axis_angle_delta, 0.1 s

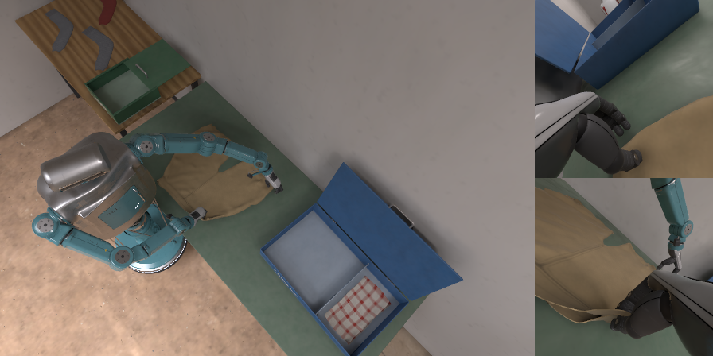R 347 236 34, -4 14 -99, 9 99 14, 0, tips 15 37 125, 21 51 126, 8 50 125. L 521 607 24, -3 -1 -100, -100 -7 3, 35, tips 15 -22 124, 21 -72 125, 4 -72 125. Base. Camera 920 -26 1827, -23 34 -91, 76 65 4

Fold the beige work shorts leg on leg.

right position: 0.0 0.0 0.0; thumb: 0.5 3.4 -1.6; index: -0.2 -2.2 -1.1; middle: -0.3 -1.0 -0.6
left position: 0.1 0.0 -0.3; gripper: 3.6; thumb: 0.0 0.0 0.0; index: 0.0 -0.1 0.0; middle: 0.0 -0.1 0.0
base: 0.0 0.0 0.0
